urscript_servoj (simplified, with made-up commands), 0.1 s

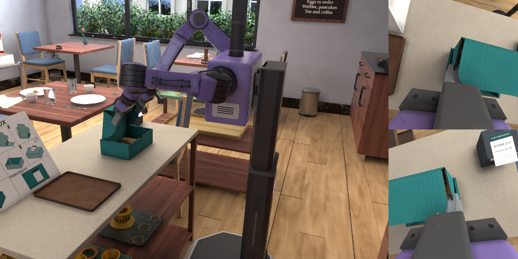R joints 138 -6 23 109 -81 -25 112, 552 -98 176, 51 -4 -86, -10 -99 -1, 2. L joints 102 36 65 108 -98 -72 101, 565 106 177, 51 -2 -86, -2 -100 1, 2. Torso joints 791. Base. Camera -204 1408 722, 27 -89 -36, -95 -30 3
right: servoj([2.4171, -0.0995, 0.3930, 1.8950, -1.4122, -0.4398, 1.9495])
right: rq_move(250)
left: servoj([1.7859, 0.6290, 1.1340, 1.8813, -1.7138, -1.2509, 1.7684])
left: rq_move(250)
set_torso([0.791])
set_base([0.000, 0.000, 0.0000])

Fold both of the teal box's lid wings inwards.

right: servoj([2.3882, -0.1649, 0.4114, 2.0200, -1.9652, -0.6323, 2.6750])
right: rq_move(255)
left: servoj([1.7383, 0.6521, 1.0754, 2.0200, -2.0480, -1.2849, 2.0561])
left: rq_move(255)
set_torso([0.790])
set_base([0.000, 0.000, 0.0004])
